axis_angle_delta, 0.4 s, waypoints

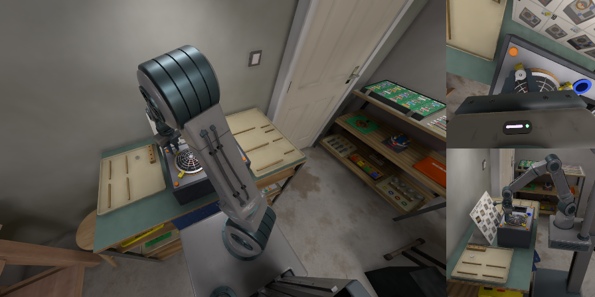R 497 141 1051, 1 1 -100, 45 -89 -1, 23. Base. Camera -6 118 1599, 58 -27 -77, -42 -91 0

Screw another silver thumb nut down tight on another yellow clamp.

position: -0.1 -0.1 0.2; rotation: -0.02 -0.01 1.00 34.8; gripper: 3.8
base: 0.0 0.0 0.0
